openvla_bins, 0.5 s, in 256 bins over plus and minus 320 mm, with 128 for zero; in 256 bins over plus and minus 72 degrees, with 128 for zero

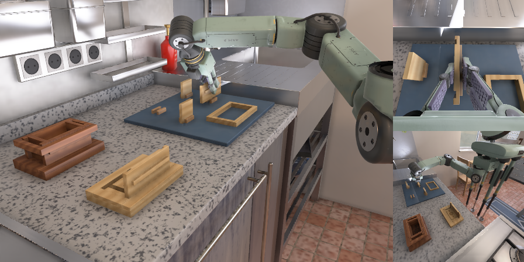R 46 -149 1103, 35 46 82, 86 19 -47, 15. Base. Camera 375, -1 -92 -40

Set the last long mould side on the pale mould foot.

121 112 106 128 88 111 0 128 128 128
